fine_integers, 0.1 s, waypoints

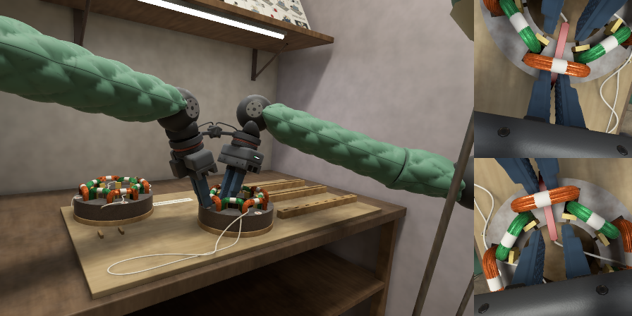R 594 142 918, -7 32 -94, 98 19 -1, 20. L 584 200 918, 7 -34 -94, -98 -20 0, 7. Base. Camera -12 406 1115, 89 -42 -15, -42 -91 6
59411,14174,91819,-18212,-22106,-3017,2000,58375,20041,91805,22382,-18328,3953,700,0,0,0

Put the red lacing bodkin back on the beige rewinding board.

59452,14051,92168,-18283,-22072,-3076,2000,58243,20399,91754,22420,-18376,3960,0,8,-6,-5
